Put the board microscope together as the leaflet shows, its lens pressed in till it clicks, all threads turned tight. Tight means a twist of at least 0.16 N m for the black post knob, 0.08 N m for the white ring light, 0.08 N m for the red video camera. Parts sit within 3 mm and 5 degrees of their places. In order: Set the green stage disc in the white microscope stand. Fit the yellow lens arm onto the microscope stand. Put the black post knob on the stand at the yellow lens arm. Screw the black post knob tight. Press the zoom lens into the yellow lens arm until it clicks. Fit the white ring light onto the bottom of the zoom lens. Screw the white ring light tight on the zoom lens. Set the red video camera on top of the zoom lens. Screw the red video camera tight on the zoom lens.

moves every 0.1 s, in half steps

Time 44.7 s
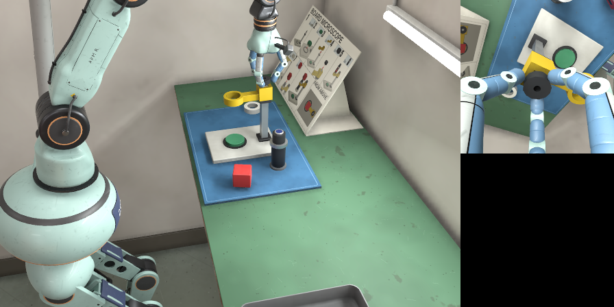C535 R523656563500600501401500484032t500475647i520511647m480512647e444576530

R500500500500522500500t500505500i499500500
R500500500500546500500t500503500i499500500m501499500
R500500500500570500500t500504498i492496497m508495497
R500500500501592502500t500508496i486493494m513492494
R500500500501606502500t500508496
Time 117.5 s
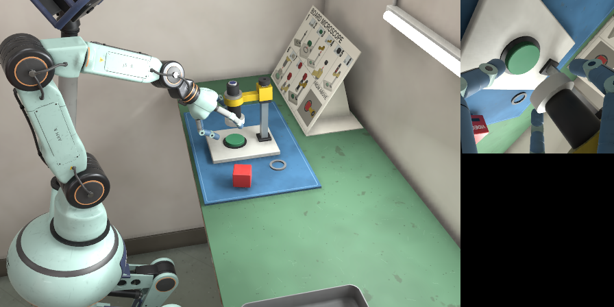C535 R496689558562576521572435525083t500450647i543525647m457525647e390611500

R499500509500538500500
R499500511500550500500
R500500515502560499500
R503500518501568497500
R506500519500576500500
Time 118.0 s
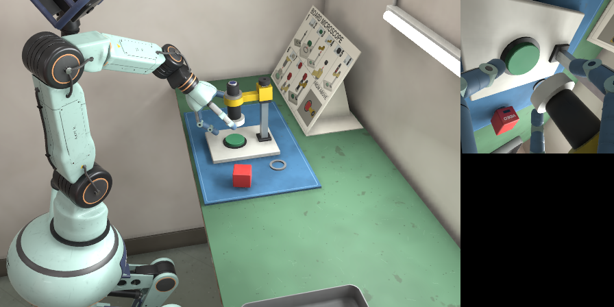C535 R496688560565576494575434492083t500450647i543525647m457525647e406610503

R508500520500582500500
R510502520500584500500
R513502515499576498500
R512500511499564498500
R508500506500546500500
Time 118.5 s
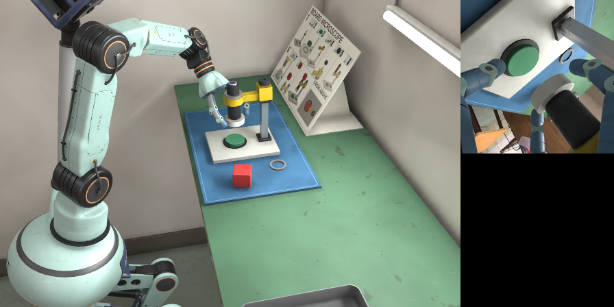C535 R498688564542575450547434441083t500450647i543525647m457525647e425615527

R505500503500528500500
R502500499500512500500
hold
hold
R502498499t500512500i490494500m510494500
